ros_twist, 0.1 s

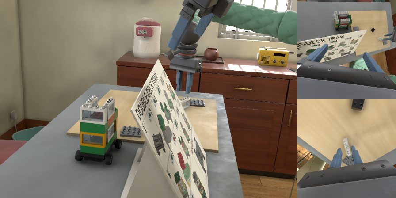R 647 -182 91, 1 0 -100, 68 -74 0, 29. L 788 305 349, 26 -43 -87, -67 -73 16, 110. Base. Camera 997 1031 440, -17 -94 -30, -99 16 5

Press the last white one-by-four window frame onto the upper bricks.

right_twist: {linear: {x: -0.011, y: -0.011, z: -0.036}, angular: {x: 0.00, y: 0.00, z: 0.00}}
right_gripper: {position: 0.030}
left_twist: {linear: {x: 0.006, y: -0.001, z: -0.004}, angular: {x: 0.00, y: 0.00, z: 0.00}}
left_gripper: {position: 0.110}
cmd_vel: {linear: {x: 0.000, y: 0.000}, angular: {z: 0.00}}
